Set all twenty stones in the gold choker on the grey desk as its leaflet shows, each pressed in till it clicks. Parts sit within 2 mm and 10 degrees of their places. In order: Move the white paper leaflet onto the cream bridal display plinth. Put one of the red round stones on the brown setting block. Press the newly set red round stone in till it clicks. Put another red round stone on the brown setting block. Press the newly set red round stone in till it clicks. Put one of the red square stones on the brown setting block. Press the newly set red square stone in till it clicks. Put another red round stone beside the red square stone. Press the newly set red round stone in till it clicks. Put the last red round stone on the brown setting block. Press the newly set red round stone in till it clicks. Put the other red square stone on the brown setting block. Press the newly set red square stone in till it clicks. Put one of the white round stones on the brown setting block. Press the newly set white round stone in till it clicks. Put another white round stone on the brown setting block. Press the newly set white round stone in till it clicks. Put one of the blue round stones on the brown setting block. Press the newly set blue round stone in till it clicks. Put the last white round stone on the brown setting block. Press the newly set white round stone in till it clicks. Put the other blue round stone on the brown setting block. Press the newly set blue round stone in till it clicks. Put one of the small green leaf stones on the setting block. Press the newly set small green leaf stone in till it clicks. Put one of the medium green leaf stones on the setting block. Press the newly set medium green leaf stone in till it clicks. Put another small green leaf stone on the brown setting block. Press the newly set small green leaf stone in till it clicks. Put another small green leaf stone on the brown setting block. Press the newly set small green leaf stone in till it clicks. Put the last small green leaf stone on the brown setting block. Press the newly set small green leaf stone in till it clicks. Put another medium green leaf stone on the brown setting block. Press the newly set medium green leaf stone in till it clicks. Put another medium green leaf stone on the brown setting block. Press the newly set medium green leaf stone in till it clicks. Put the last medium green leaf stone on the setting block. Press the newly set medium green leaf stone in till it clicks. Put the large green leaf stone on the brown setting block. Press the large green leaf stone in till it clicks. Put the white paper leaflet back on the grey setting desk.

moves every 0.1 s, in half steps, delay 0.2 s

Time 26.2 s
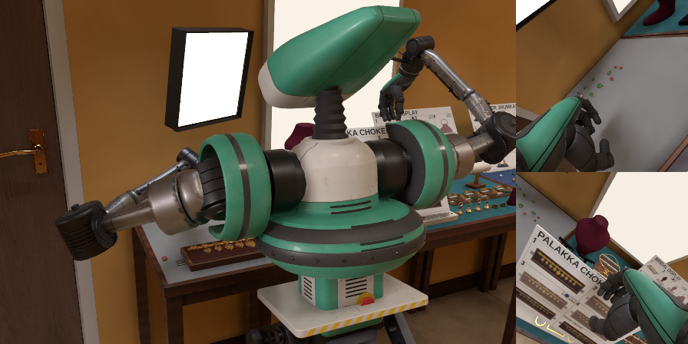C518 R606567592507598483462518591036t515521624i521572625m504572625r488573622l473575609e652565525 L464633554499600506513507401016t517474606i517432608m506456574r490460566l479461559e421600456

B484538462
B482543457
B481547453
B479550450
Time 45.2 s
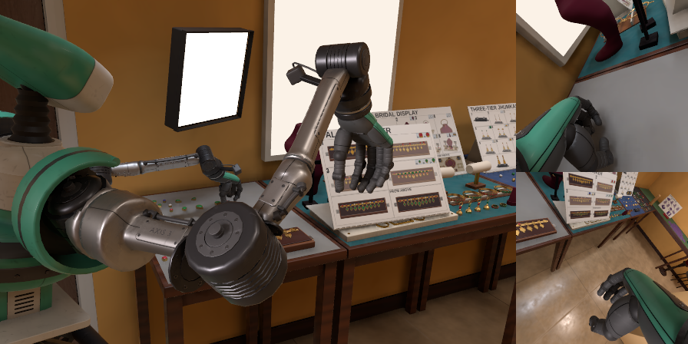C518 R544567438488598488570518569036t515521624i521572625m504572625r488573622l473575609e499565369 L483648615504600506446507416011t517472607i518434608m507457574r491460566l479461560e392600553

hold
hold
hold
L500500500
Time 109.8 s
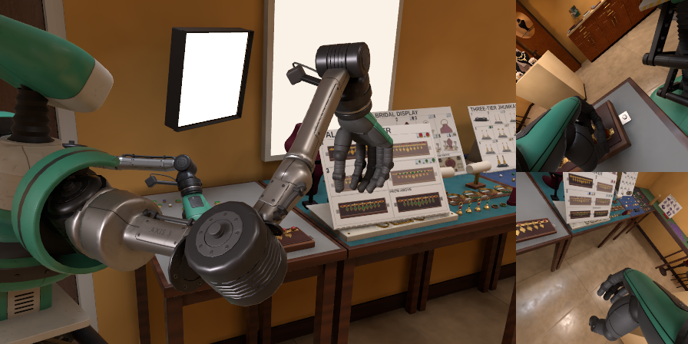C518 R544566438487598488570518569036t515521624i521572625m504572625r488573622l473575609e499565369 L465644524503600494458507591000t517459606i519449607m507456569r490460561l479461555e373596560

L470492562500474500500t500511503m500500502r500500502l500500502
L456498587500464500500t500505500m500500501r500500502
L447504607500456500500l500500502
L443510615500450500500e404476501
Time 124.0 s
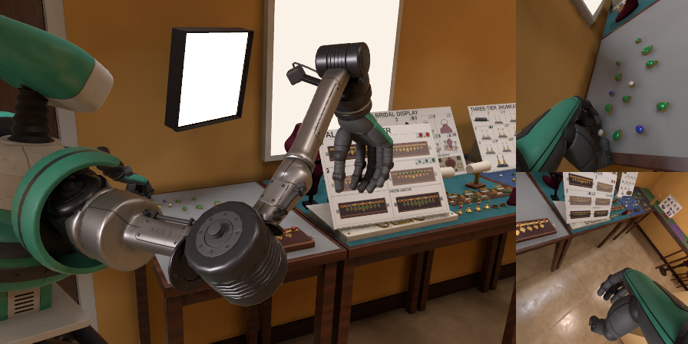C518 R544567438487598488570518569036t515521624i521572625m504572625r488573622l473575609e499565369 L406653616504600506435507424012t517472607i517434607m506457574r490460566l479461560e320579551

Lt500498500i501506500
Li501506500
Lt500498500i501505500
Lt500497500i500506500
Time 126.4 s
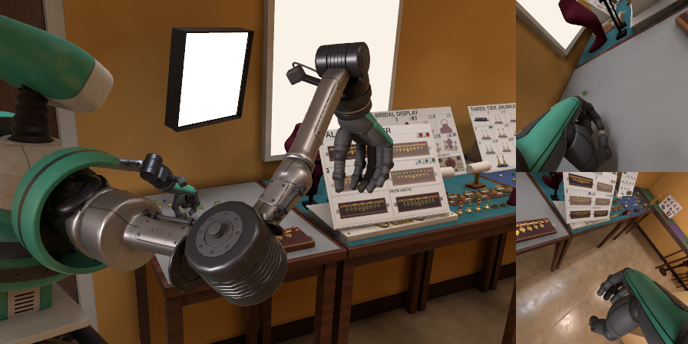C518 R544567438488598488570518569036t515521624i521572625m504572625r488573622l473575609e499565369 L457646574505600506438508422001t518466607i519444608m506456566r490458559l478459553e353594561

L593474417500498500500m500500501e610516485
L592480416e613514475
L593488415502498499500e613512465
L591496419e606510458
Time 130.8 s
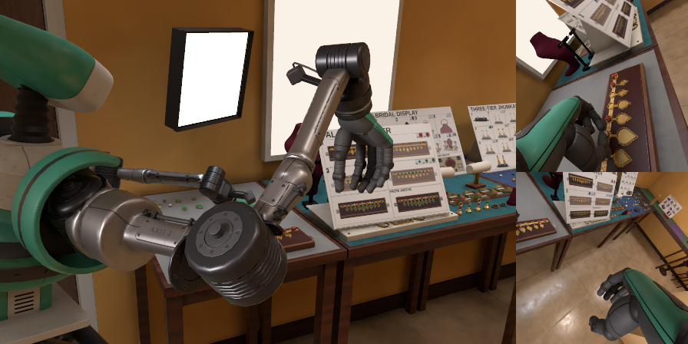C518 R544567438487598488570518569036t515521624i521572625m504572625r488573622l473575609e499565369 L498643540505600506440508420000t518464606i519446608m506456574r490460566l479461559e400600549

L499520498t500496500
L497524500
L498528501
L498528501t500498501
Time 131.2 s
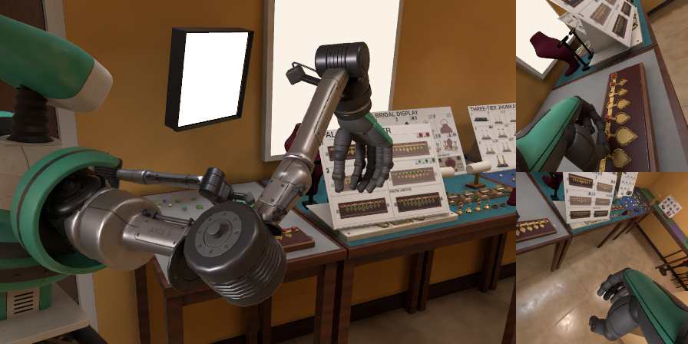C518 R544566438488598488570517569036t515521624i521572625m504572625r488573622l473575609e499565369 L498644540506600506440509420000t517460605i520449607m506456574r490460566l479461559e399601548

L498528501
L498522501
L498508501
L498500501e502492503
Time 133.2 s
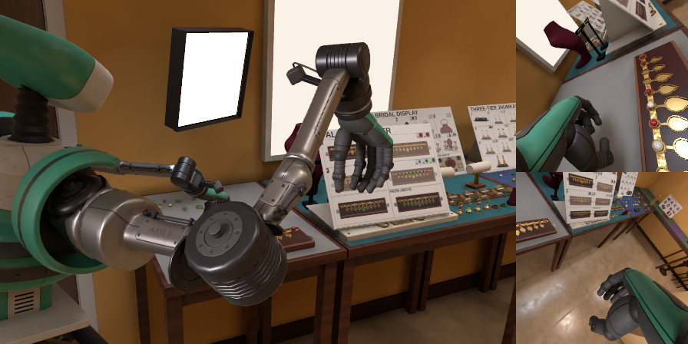C518 R544567438487598488570518569036t515521624i521572625m504572625r488573622l473575609e499565369 L476642556505600506439508421012t517472607i517434608m506456575r490460566l479461560e375598559

L403520573e387468505
L401516575500502500500
L402510576
L404504575498502501500
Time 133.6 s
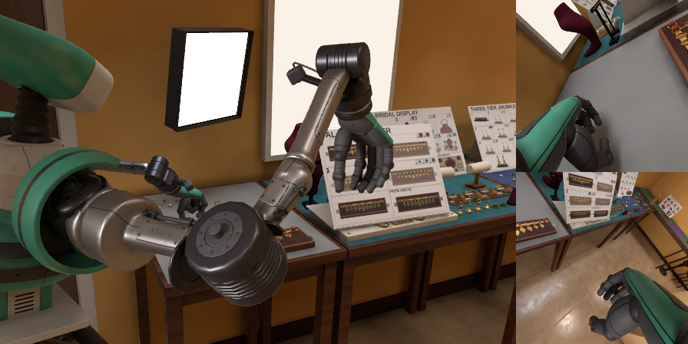C518 R544566438487598488570518569036t515521624i521572625m504572625r488573622l473575609e499565369 L456646570505600506438508422012t517472607i517434608m506456575r490460566l479461560e352594561

L404500575
L404500575500502500500
L406504571500502500500
L412506566500502500500
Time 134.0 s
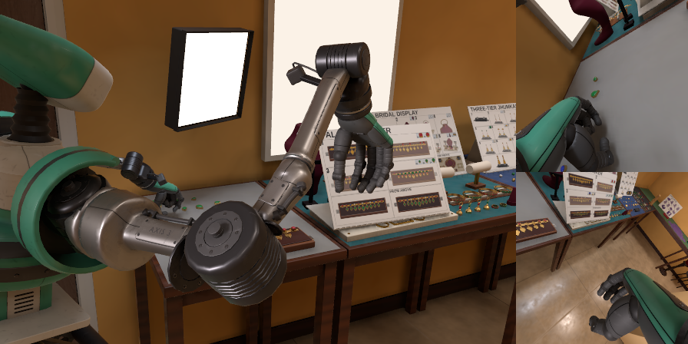C518 R544567438487598488570518569036t515521624i521572625m504572625r488573622l473575609e499565369 L435647585505600506436507423012t517472607i517434608m506456575r490460566l479461560e332586557

L429508555500502500500
L451506538
L472504522
hold
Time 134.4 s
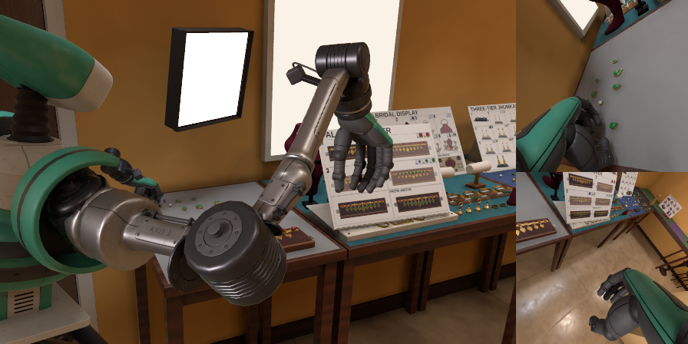C518 R544566438487598488570518569036t515521624i521572625m504572625r488573622l473575609e499565369 L417649598505600506435508424012t517472607i517434608m506456575r490460566l479461560e320578551

hold
hold
hold
L500508500
L500516500
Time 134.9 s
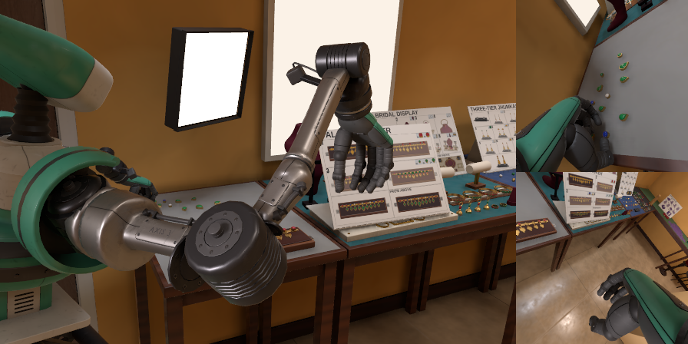C518 R544567438487598488570518569036t515521624i521572625m504572625r488573622l473575609e499565369 L413649601505600506435507424012t517472607i517434608m506456575r490460566l479461560e318577550

L500518500
L500514500
L499510498
hold
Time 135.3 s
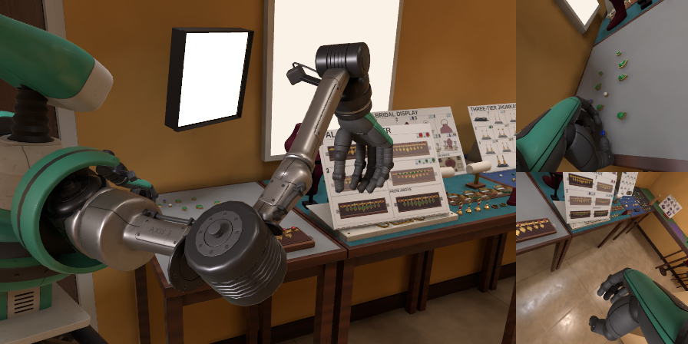C518 R544567438487598488570518569036t515521624i521572625m504572625r488573622l473575609e499565369 L413652601505600506435508424012t517472607i517434608m506456575r490460566l479461560e319577550

hold
L500500500
Lt500497500i500503500
Lt500495500i500505500
Li501505500
Li501505500
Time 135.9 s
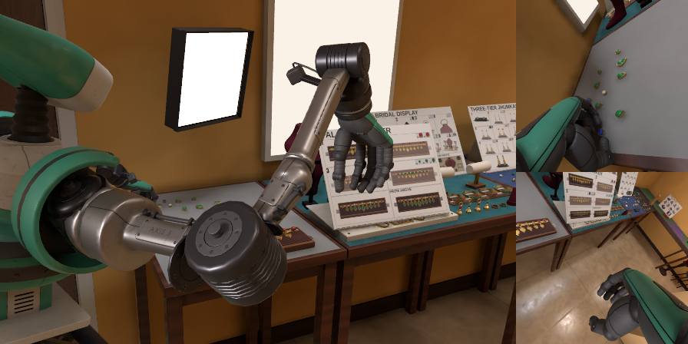C518 R544567438487598488570518569036t515521624i521572625m504572625r488573622l473575609e499565369 L413653601505600506435507424011t517472606i517435608m506456575r490460566l479461560e319578550

Li501505500
Lt500499500i500505500
Lt500498500i500505500
Lt500501500i500501500
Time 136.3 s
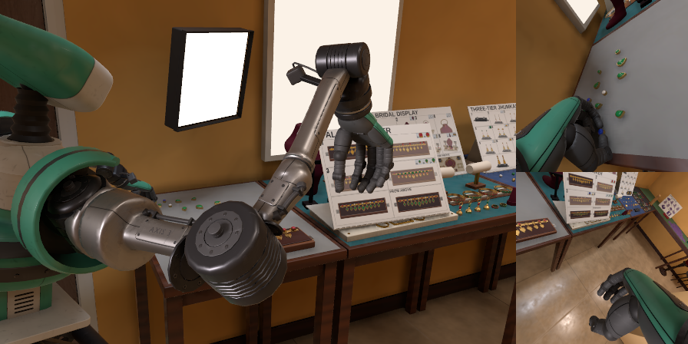C518 R544567438487598488570518569036t515521624i521572625m504572625r488573622l473575609e499565369 L413653601505600506435507424003t517467606i519441608m506456575r490460566l479461560e319578550

Lt501499498i501502498m500500498r500500499l500500499
Lt501497498i501503497m500500497r500500497l501500497
L500498500m500500497
L500486500t500496499i500504499m500500497r500500497
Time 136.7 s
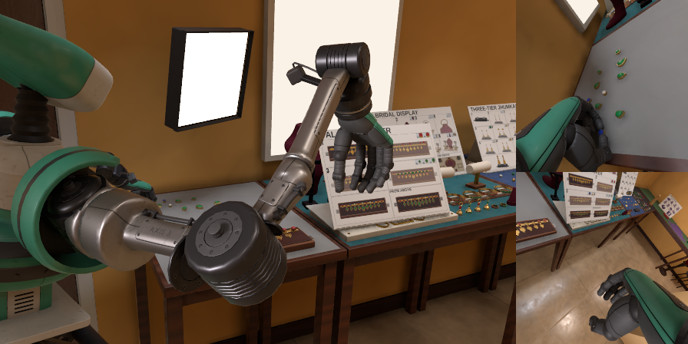C518 R544567438487598488570518569036t515521624i521572625m504572625r488573622l473575609e499565369 L413653601505600506435507424002t518467606i519444608m506456573r490460566l479461559e319578550

L503474498i500504499m500500497r500500497l500500497
L509470488t499499499i500502499m500500497
L520476474m500500497r500499498l500499498
L542486452
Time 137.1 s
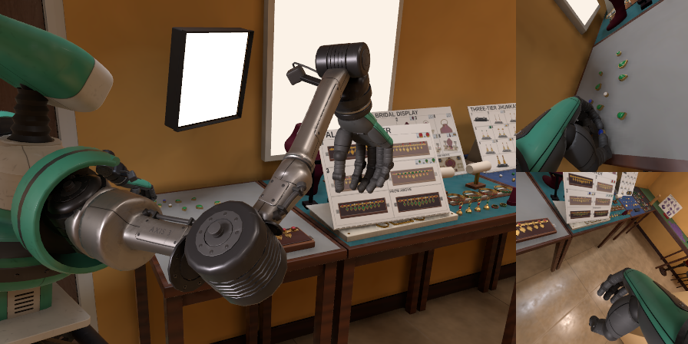C518 R544566438487598488570518569036t515521624i521572625m504572625r488573622l473575609e499565369 L414650600505600506435507424001t518466606i518444608m507456570r490460562l479461556e319577550

L560496430500498500500l500499500
L575500414
L581500406500498500500t500499500i500503499m500500501e559538527
L585500404500498500500e571540529
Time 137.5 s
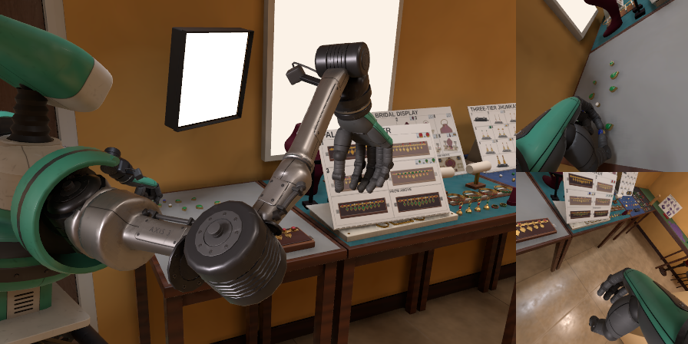C518 R544566438488598488570518569036t515521624i521572625m504572625r488573622l473575609e499565369 L423647590505600506436508424001t517466606i518443608m507456567r490459560l479460554e324581553

L585498404500498500500t501498499i501504498m500500499r499499499
L582490403t501497499l500499499
L582482403500498500500m500499498r500499498l500499498
L582476403500498500500t500496498i501505498m500499498r500499498e609538509
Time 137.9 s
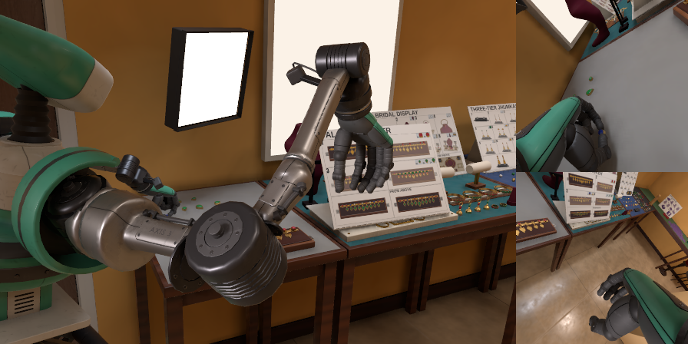C518 R544567438488598488570518569036t515521624i521572625m504572625r488573622l473575609e499565369 L439647573505600506437508423001t517466606i518443608m507456568r490459560l479460554e335588558

L583476402500498500500m500499497r500499497l500499498e618534502
L585482404500498500500t500495498e622532491
L583490405e624530480
L577498410500498500500e615526471
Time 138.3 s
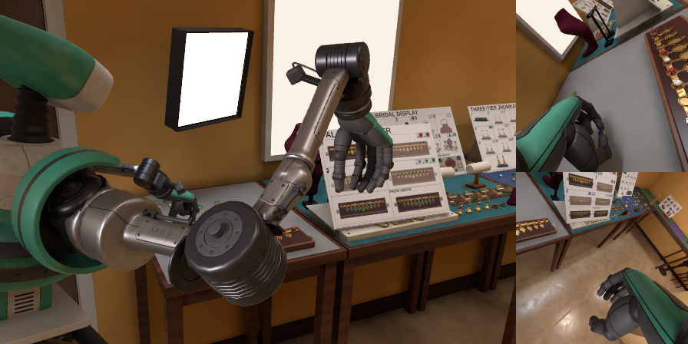C518 R544566438488598488570518569036t515521624i521572625m504572625r488573622l473575609e499565369 L457643554505600506438508422002t518466606i519444608m507455565r490458558l478459552e357596561

L568504419e601522467
L552504439t500496498e572514469
L532504463i500504498m500500501r500500501l501501501e544508478
L513502485t500497499m500501502
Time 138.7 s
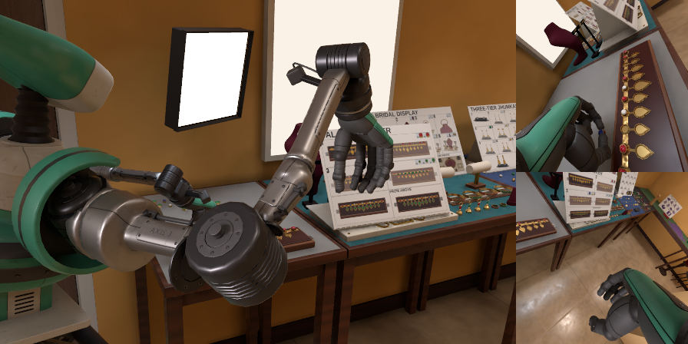C518 R544567438488598488570518569036t515521624i521572625m504572625r488573622l473575609e499565370 L475642534505600506439508421002t517466606i519444608m507455563r490457557l478458552e384603555

L504502495i500503498m500501503r500501502l501501502
L500498500t501498499m500501503r500501502
Lr500501502l500501502
L500500500
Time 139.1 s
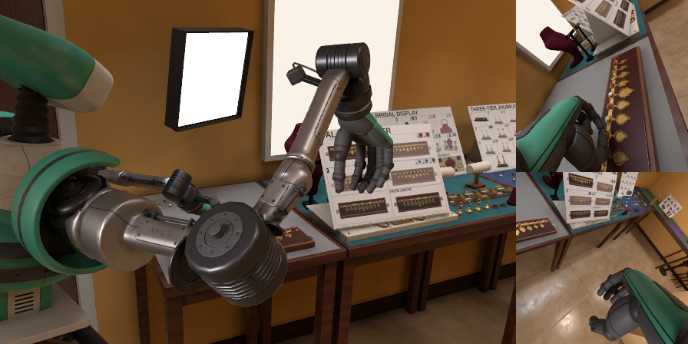C518 R544567438487598488570518569036t515521624i521572625m504572625r488573622l473575609e499565369 L478642531505600506439508421001t517466607i518444608m507456565r490458558l479459553e387603554

L500506500
L500512500
L500514500
L500510500
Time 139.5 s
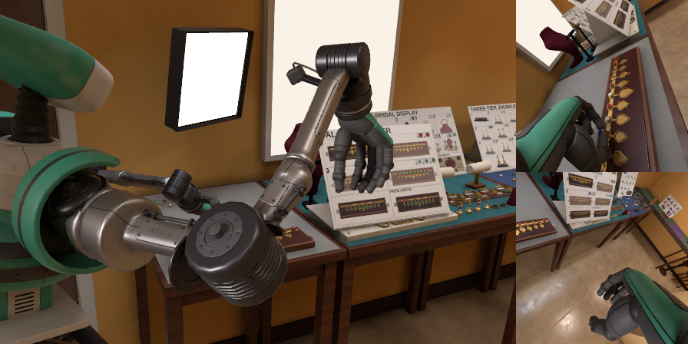C518 R544567438487598488570518569036t515521624i521572625m504572625r488573622l473575609e499565369 L478643531505600506439508421001t518466606i518444608m507456567r490459560l478460554e387603554

hold
hold
hold
L500500500500498500500t500499499i500502499
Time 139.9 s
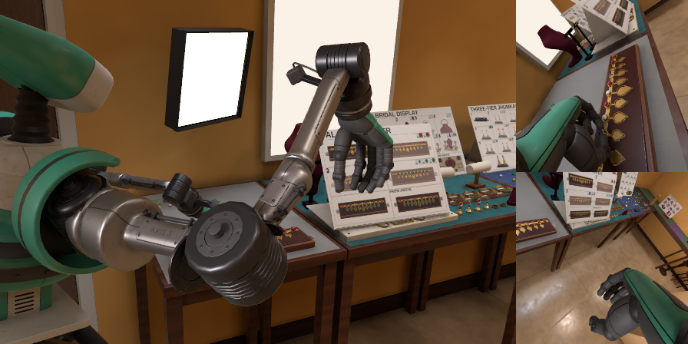C518 R544567438487598488570518569036t515521624i521572625m504572625r488573622l473575609e499565369 L478645531505600506439508421001t518466606i518444608m507456567r490459560l478460555e386604554

L500500500500496500500t499500500i500501500
Lt500501500i500499500
L500496500t500502500i500498500
L500492500t501503501i500497500
L500486500t500503500i499497500
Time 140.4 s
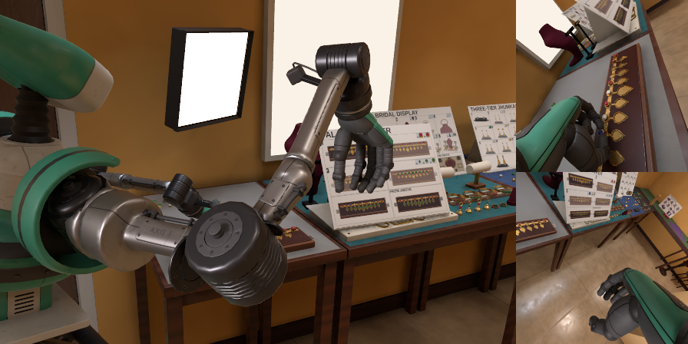C518 R544567438487598488570518569036t515521624i521572625m504572625r488573622l473575609e499565369 L478645531505600506441508420002t517467607i518443608m507456567r490459560l478460555e387604553

L499486498i499495500m500500502r500500502l500500502
L499488498t500500499m500500505
Lm500500505l500500503
Lt500499500m500500504r500500502
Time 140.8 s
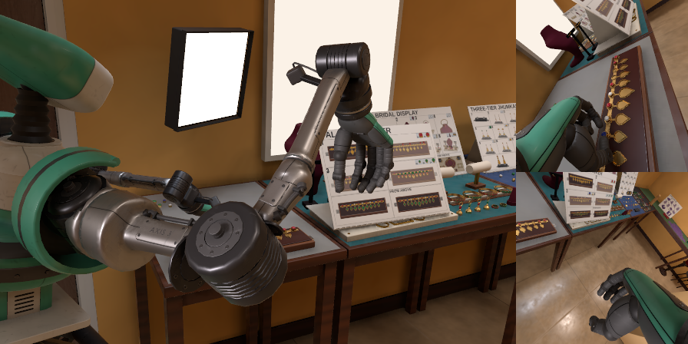C518 R544567438487598488570518569036t515521624i521572625m504572625r488573622l473575609e499565369 L478643531505600506441508420008t518470607i518438608m507456568r490459561l478460556e387604553

Li500500499r500500502
Lm500500502r500500502l501500501
Lr500500502l501500501
hold
Lt500495500i501505500r500501502l500501501
L498500501500502500500
hold
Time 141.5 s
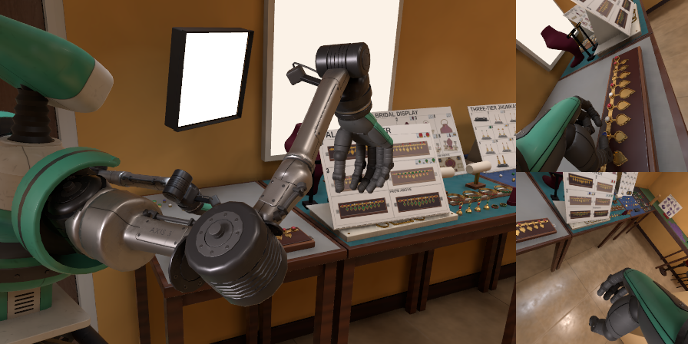C518 R544567438487598488570518569036t515521624i521572625m504572625r488573622l473575609e499565369 L478642531505600506441508420007t518469607i518437608m507457574r490459565l479460559e387604554

L497502502500502500500i500505500
Li500505500
Lt500499500
L498504501t500498500i501505500
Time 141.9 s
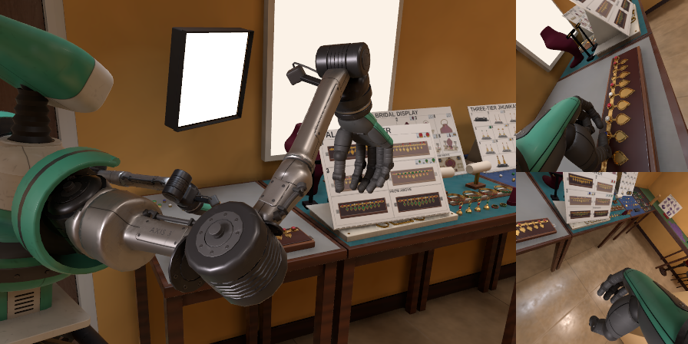C518 R544567438487598488570518569036t515521624i521572625m504572625r488573622l473575609e499565369 L478642531505600506440508421000t518464607i519442608m507457574r490460566l478461559e387604554

L498512501t500497500
L498516501t500497500
L500520500t500497500
L498524501t500497501
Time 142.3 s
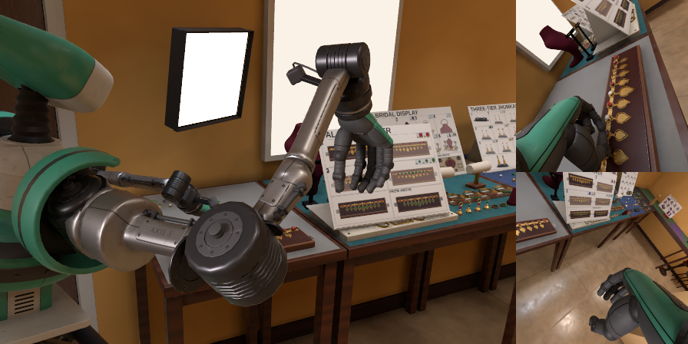C518 R544566438488598488570518569036t515521624i521572625m504572625r488573622l473575609e499565369 L477644531506600506440508421000t518461606i520448608m507457574r490460566l478461559e386604554

L498526501500500503500
L498528501
hold
L500520503
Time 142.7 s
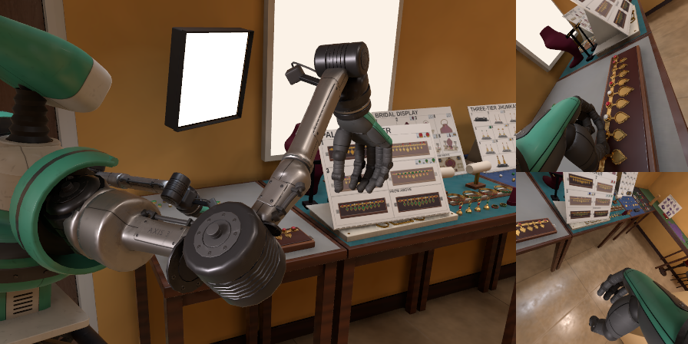C518 R544566437488598488570517569036t515521624i521572625m504572625r488573622l473575609e499565369 L478644531507600506439509421000t517460605i520448607m507456574r490460566l478461559e386604554

L498506504t501500500i500501500
L500500503t501493497i501508496m500500497r500500498l501499498
L500500503t502487492i502513491r500500497
Lt503484490i503515490m500500497l501499497
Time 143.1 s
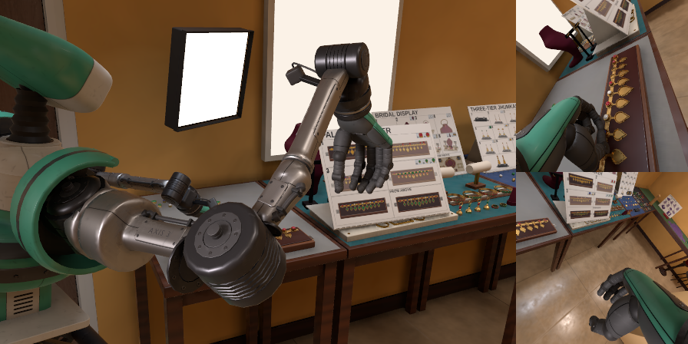C518 R544567438487598488570518569036t515521624i521572625m504572625r488573622l473575609e499565369 L478644531505600506439508421000t518460605i520448607m507456574r490460566l479461559e386605554

Lm500500497r500500497
Lt503484490i503515490m500500497r500500497l500500498
Lm500500497r500500497l500500498
L500500500i503514490e501492504
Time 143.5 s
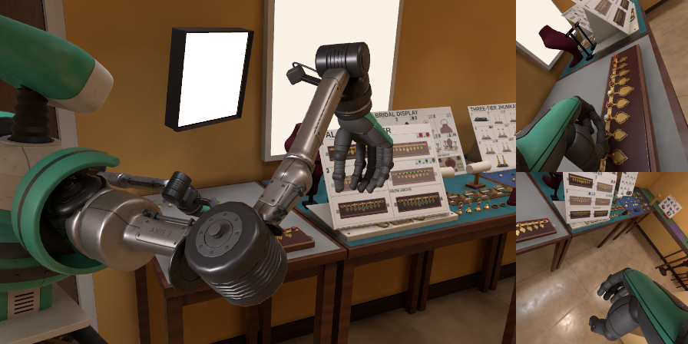C518 R544566438488598488570518569036t515521624i521572625m504572625r488573622l473575609e499565370 L477644531505600506439508421000t517459605i520450606m507456570r490460562l479460556e386604554

L500494500t502490494i502508494m499500500r499500500
L498486501t501502500i500495499m500501503r500500503l501501502
L493484511t500510500i498485501m500502504r500500504l500501504
L485486527500502500500t500513501i498484501m500501504r500500504
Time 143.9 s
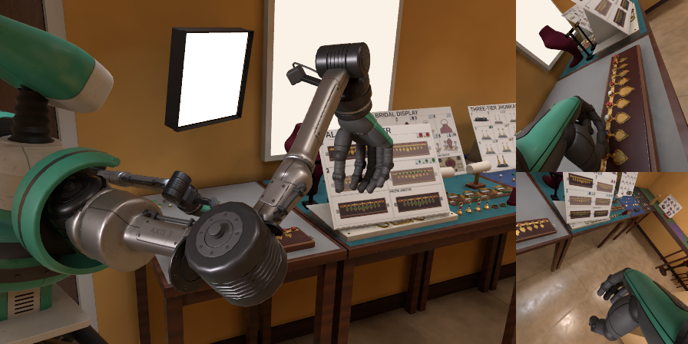C518 R544567438487598488570518569036t515521624i521572625m504572625r488573622l473575609e499565370 L477643531505600506439508421000t517459605i519449606m506457569r490460561l479460555e386603554

L472490555500504500500i498489502r500499503l500500503
L459496580500506500500m500498503r500500502
L449504598500506500500r500500501e405476531
L444508604498508501500e398472526
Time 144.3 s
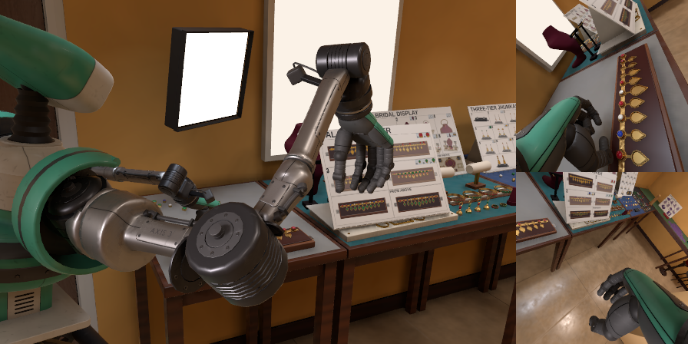C518 R544567438487598488570518569036t515521624i521572625m504572625r488573622l473575609e499565369 L473641539505600506438508422011t517471606i517434608m506458573r490460565l479461559e381602557

L444514607500508500500e400472517
L444522607500508500500e406476510
L444524610500508500500e414474504
L444522610500506500500e423474499
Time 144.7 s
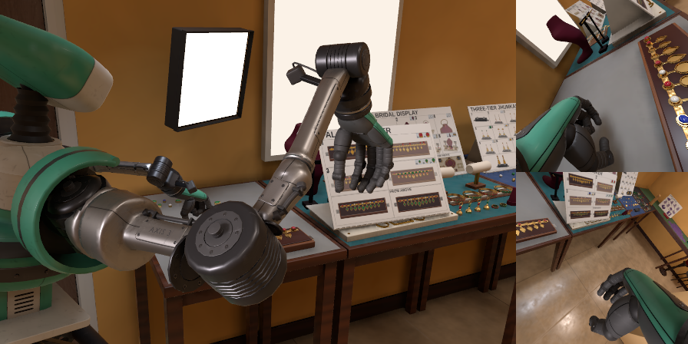C518 R544566438487598488570518569036t515521624i521572625m504572625r488573622l473575609e499565369 L461643560505600506434507426012t517472606i517433608m507456574r490460566l479461559e361597561

L442512608499506498500e431472496
L444504607499508498500e439472494
L444500607502508499500e449474494
L444502607502508499500e462476494
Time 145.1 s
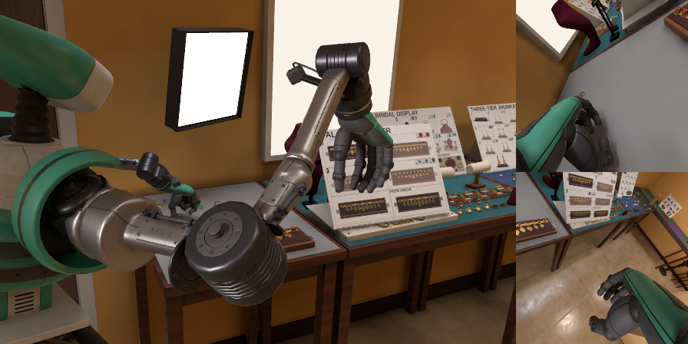C518 R544567438487598488570518569036t515521624i521572625m504572625r488573622l473575609e499565369 L447647585505600505429507430012t517472606i517433608m507456574r490460566l479461560e342590560

L448506602500506500500
L453506593500506500500
L465508565
L479506542
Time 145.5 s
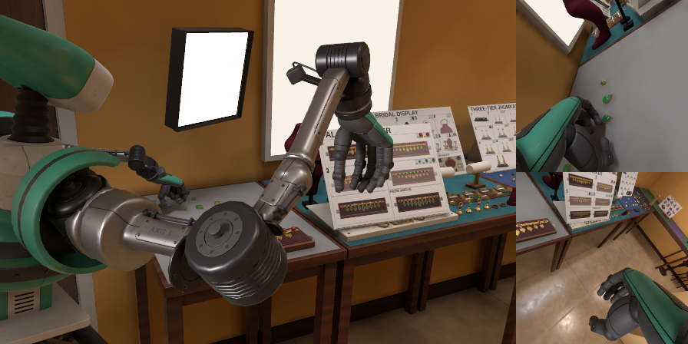C518 R544566438488598488570518569036t515521624i521572625m504572625r488573622l473575609e499565369 L437648603505600505426507433012t517472606i517433608m507456574r490460566l479461560e336586559

L490502520500502500500
hold
hold
hold
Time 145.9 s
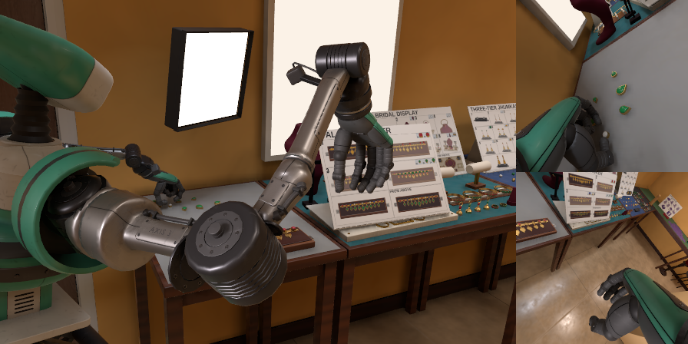C518 R544567438487598488570518569036t515521624i521572625m504572625r488573622l473575609e499565369 L433649611505600505425507435012t517472606i517433608m507456575r490460566l479461560e335586558

L499500498
hold
L499504498
L500512500
L500518500502500499500
L500518500
